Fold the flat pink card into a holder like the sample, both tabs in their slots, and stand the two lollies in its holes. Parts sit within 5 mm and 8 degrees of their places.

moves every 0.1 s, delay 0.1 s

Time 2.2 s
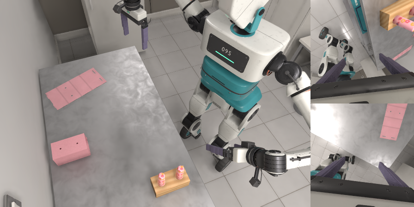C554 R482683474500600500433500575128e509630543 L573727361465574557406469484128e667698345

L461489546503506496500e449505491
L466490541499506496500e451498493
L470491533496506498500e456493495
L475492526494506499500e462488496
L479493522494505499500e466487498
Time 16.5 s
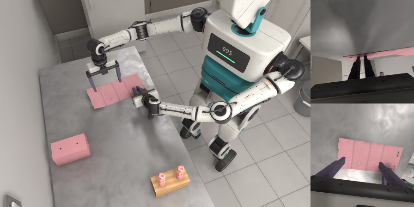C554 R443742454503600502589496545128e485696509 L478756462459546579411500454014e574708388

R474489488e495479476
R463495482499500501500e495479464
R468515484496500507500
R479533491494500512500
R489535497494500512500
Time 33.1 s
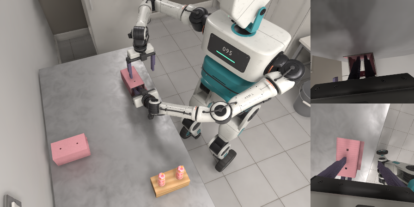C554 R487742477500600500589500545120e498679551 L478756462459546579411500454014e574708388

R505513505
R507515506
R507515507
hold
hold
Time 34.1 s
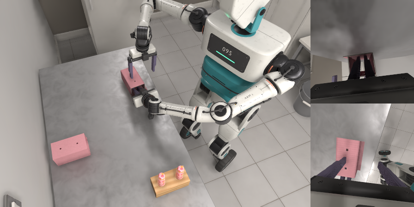C554 R487743477497600498589504545121e500678553 L478756461460548578411500454014e574706387

R497476497 L518473465497501499500e513477457
R499482499 L524468455496502500504e519471451
R500491500 L532475449490504500500e524465451
L540484447483507501508e526460455
L544488445479509501500e527457461
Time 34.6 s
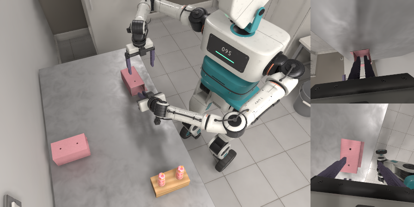C554 R486733477501600500589499545120e498678550 L489745441463556574410496457014e583694364

L544490444478510501509e528457468
L544490443477510501500e530459473
L544490442477509501504e533461477
L544490442478509501500e535462481
L543489442478510500504
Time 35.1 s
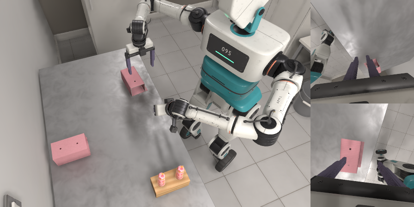C554 R487733477501600500589499545120e497678550 L512738411471581550405480477029e600671347

L543489442477510500500
L543489442477509501503
L543488441477509501500e542477492
L543487441477509501504e545480494
L543486441477509501500e547485496
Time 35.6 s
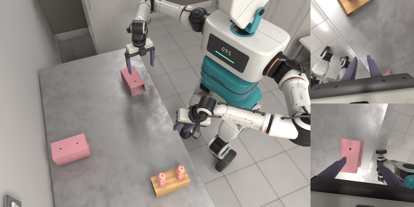C554 R487734477501600500589499545120e497679550 L536732380474595518404473504036e622657340

L543487441477509500504e547490498
L542486441477509500500e549496500
L541485442477509501504e553503502
L542485442477509501500e555509505
L542485441477509501504e556515509
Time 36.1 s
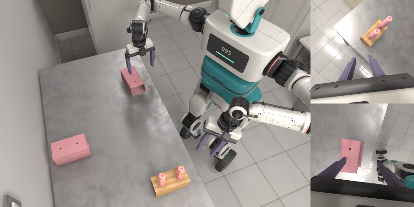C554 R486734477501600500589499545120e497678550 L558724348471594482407477530048e649653339

L541484441477509501500e557522513
L540483444477508501500
L534485453480507501500
L528489461484506500504
L523490467487504500500
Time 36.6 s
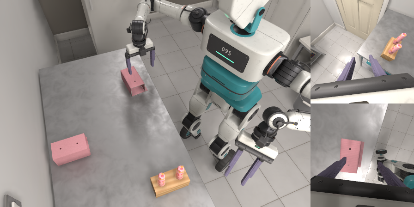C554 R487734477501600500589499545120e497678550 L579715319463580452414492551052e679666347

L519491473489503501500
L511495484493502500500
L504499494497501500500
hold
hold
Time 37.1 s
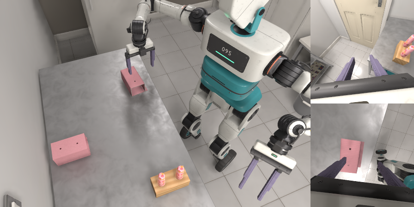C554 R487734477501600500589499545120e497678550 L588712308460571442418500557056e689674353

hold
hold
R500499500
R502498500
R502498500
hold
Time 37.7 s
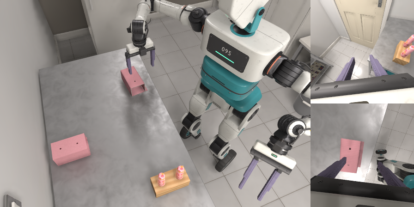C554 R487733477501600500589499545120e497678550 L588712308460571442418500557056e689674353

hold
hold
B498500494
B495500480
L500499501 B491500464
L499499501 B488501450
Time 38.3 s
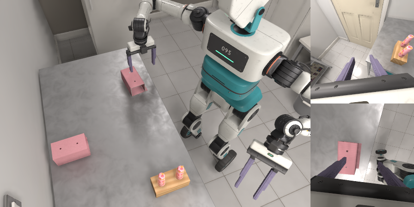C554 R489733483501600501591499541120e500678553 L582712309458571444420500560056e687674352

R500500501 B485501440
R500500501 B483501433
L500500501 B482501431
B483501434
B485501441
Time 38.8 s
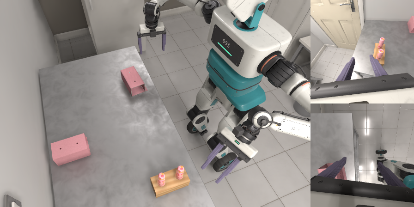C554 R503733516501600500598499519120e530678581 L553712326446571455436500577056e665674342

B488501451
B491500464
R500500499 L500500499 B495500479
L501500499
R499500498 L501501498
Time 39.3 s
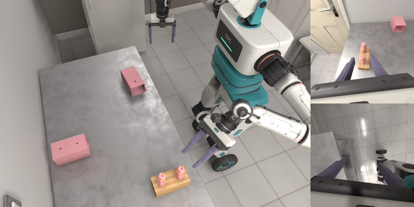C554 R515733534501600500600499505120e554678596 L537712338440571463448500585056e648674338

hold
hold
hold
L497508499
L493518497500500500495
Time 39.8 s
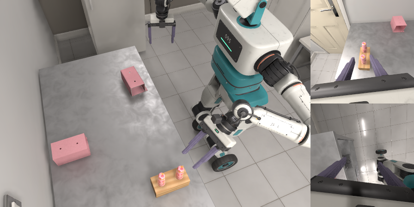C554 R515733533501600500600499505120e554679595 L538712337440571463448500585056e649674338

L486529493
L481536490500500500494
L479534489
L480527489500500500494
L485518491
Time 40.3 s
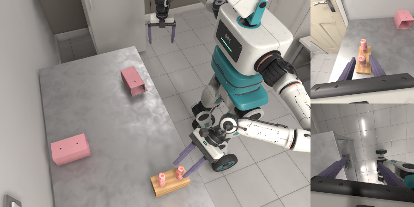C554 R515733533501600500600499505120e554679595 L529728333440571463448500585044e642672337

L490510494
L495504498
hold
hold
L501500500500500500494
hold
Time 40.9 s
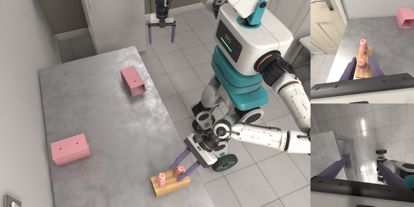C554 R515733533501600500600499505120e554679595 L525733331440571463448500585044e637671336

L500500500
L500500500500500500494
hold
L500500500500500500494
hold
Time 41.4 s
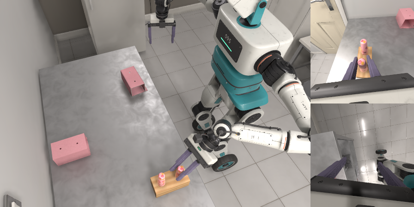C554 R515733533501600500600499505120e554679595 L525733330440571463448500585027e637671336

L500500500500500500494
hold
L500500500500500500494
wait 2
L500493500
L500485500
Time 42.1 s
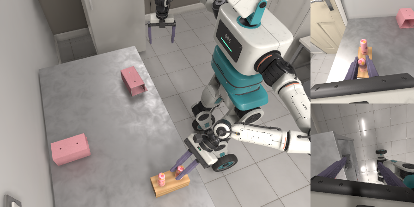C554 R515733533501600500600499505120e554679595 L525732330440571463448500585026e637671336

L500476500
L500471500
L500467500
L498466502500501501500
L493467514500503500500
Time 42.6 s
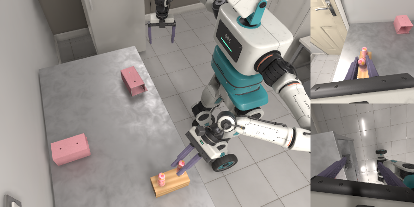C554 R515733533501600500600499505120e554679595 L525718331440571463448500585026e639670336

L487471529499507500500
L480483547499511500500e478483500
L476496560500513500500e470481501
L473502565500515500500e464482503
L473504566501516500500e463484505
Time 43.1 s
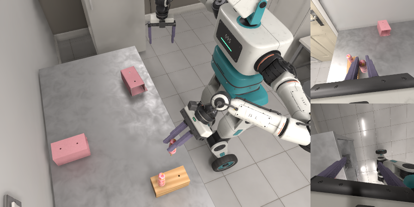C554 R515733533501600500600499505120e554678595 L516708353434571474463501593021e629662336

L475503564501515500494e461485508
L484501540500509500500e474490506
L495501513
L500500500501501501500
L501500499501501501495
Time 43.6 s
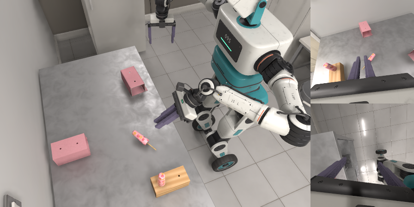C554 R515733533501600500600499505120e554678595 L507709374431571485480501598015e613656339

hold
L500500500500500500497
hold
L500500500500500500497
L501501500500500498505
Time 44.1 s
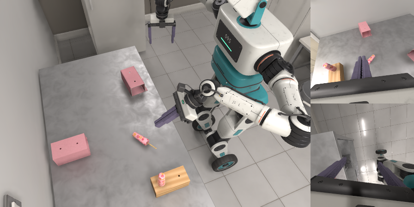C554 R515733533501600500600499505120e554678595 L507709374430571486481500598000e614657339

L503506499499502494500
L506511497499504488511
L510517496498506482500
L514520495498508478508
L516523494498509475500
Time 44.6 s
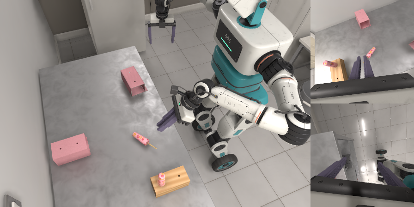C554 R515733533501600500600499505120e554678595 L511715373446583489488505599019e611655340

L517524494498509473509
L518523494497509472500
L518522493497509472509e466495516
L518521492498509473500e465497518
L518521492498509473508
